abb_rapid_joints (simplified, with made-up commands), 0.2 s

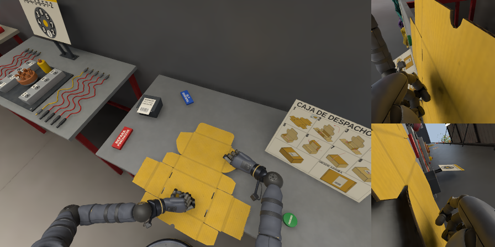R joints 52 16 -33 41 107 -63 -120, 709 -90 827, 51 47 -72, -17 88 45, 26, tips 16 19 107, 16 75 108, 6 44 74, -10 40 66, -21 39 60. L joints 16 39 -55 124 5 -39 -36, 461 41 813, 85 -1 -53, 1 100 0, 26, tips 16 -19 107, 16 -76 107, 6 -43 74, -10 -40 66, -21 -39 60. Torso joints 654. Base. Camera 315 -111 1702, 46 31 -83, 45 -89 -8
T_ROB_R: MoveAbsJ [51.7,15.8,-32.6,40.9,107.1,-63.2,-119.7], v10, fine, tool0;
T_ROB_R: g_MoveTo 26.0;
T_ROB_R: Set_thumb [15.7,18.5,107.2];
T_ROB_R: Set_index [16.3,75.0,107.9];
T_ROB_R: Set_middle [6.0,44.0,74.1];
T_ROB_R: Set_ring [-9.6,40.5,66.2];
T_ROB_R: Set_little [-20.9,39.4,59.5];
T_ROB_L: MoveAbsJ [16.0,38.7,-55.2,124.4,4.8,-39.2,-35.6], v10, fine, tool0;
T_ROB_L: g_MoveTo 25.9;
T_ROB_L: Set_thumb [15.9,-18.6,106.6];
T_ROB_L: Set_index [16.4,-75.6,107.3];
T_ROB_L: Set_middle [6.0,-43.5,74.2];
T_ROB_L: Set_ring [-9.7,-40.2,66.2];
T_ROB_L: Set_little [-20.9,-39.2,59.8];
Set_torso [653.9];
Set_base [0.0,0.0,0.0];

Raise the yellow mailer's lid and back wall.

T_ROB_R: MoveAbsJ [51.4,18.3,-32.2,45.7,111.8,-68.2,-125.0], v200, fine, tool0;
T_ROB_R: g_MoveTo 26.1;
T_ROB_R: Set_thumb [15.7,18.5,106.2];
T_ROB_R: Set_index [16.3,74.9,108.0];
T_ROB_R: Set_middle [6.0,44.1,74.2];
T_ROB_R: Set_ring [-9.7,40.5,66.5];
T_ROB_R: Set_little [-20.7,38.8,59.2];
T_ROB_L: MoveAbsJ [14.2,37.7,-54.9,121.1,1.1,-35.1,-36.0], v80, fine, tool0;
T_ROB_L: Set_thumb [16.6,-18.4,106.0];
T_ROB_L: Set_index [16.3,-75.4,107.6];
T_ROB_L: Set_middle [6.1,-43.5,74.3];
T_ROB_L: Set_little [-20.7,-38.8,59.2];
Set_torso [652.9];
